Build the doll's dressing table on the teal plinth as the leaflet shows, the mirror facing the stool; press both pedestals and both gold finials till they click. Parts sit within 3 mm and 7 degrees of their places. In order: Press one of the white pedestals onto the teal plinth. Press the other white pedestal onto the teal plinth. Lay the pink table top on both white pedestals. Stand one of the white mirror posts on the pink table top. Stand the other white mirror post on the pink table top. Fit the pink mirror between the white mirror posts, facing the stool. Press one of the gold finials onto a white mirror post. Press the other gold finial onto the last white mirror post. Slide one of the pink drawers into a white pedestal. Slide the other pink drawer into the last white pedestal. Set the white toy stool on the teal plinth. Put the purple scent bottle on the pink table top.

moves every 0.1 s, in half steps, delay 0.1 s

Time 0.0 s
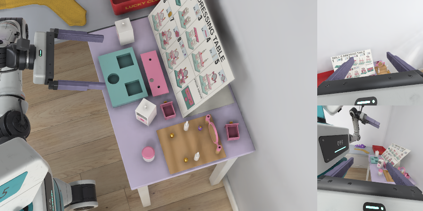C572 R472825269481517597598501519128e451878185 L466783373596529505507494400128e390822416

hold
B505500500
B516500500
B525500500
B524500500
B513500500
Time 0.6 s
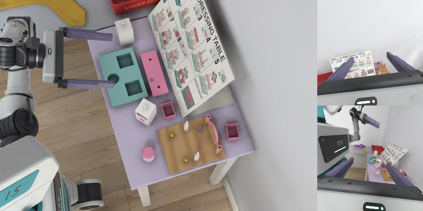C572 R479825271481517597598501519128e457878186 L473783374596529505507494400128e396822417

hold
hold
hold
hold
hold
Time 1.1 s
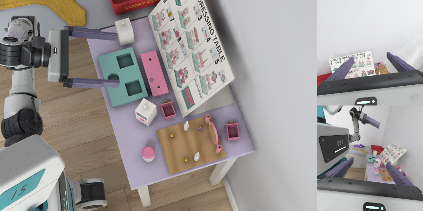C572 R481825271481517597598501519128e460878187 L475783375596529505507494400128e399822418

L504514500497494507460
L511530498494488513460
L514544496490482518460
L514554496489476524460
L515560493488476526476
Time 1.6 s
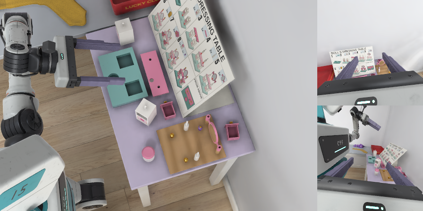C572 R481825271481517597598501519128e460878187 L477790374591540513518489402088e395816417

L515562493487476525500
L516566495487476525500
L515568493487476525500
L514570492487476525500
L514574492487476525500
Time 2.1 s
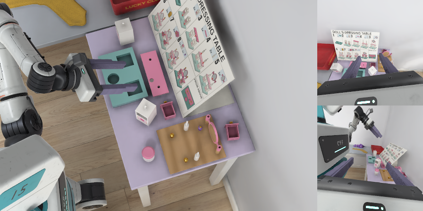C572 R481825271481517597598501519128e460878187 L481809372574562527544486411070e387793411

L514580492487476525500e529428470
L512586493485476526500e546438471
L514592492485476526500e557444471
L513598490487478525500
L511604488487478525500
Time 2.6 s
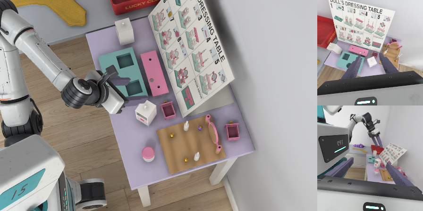C572 R481825271481517597598501519128e460878187 L485832370548581532567489427070e397772401

L511606491487478525500
L511604491488478522500e596500487
L510596489488480519500e593522501
L508576490491484515500e574532508
L506550494493490511500e550532512
